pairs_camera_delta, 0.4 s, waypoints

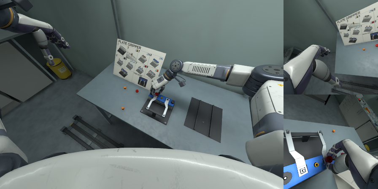R 104 -6 655, 2 57 82, -97 22 -13, 17, tips 14 30 124, 23 62 125, 6 62 125, -10 41 58, -21 40 53. L -331 -166 379, 0 58 82, -1 82 -58, 96, tips 15 12 123, 21 -106 124, 4 -106 125, -13 -107 122, -28 -104 102. Camera 627, 0 -58 -82

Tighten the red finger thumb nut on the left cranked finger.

R: position x=+0 y=+1 z=+0 rotation rx=+0.5 ry=+19.4 rz=+28.0 grip=-15 thumb thumb_x=+3 thumb_y=+14 thumb_z=-4 index index_x=-1 index_y=-7 index_z=-2 middle middle_x=+0 middle_y=-6 middle_z=-3 ring ring_x=+0 ring_y=+1 ring_z=-2 little little_x=+0 little_y=+1 little_z=-2 | L: position x=-1 y=+0 z=+0
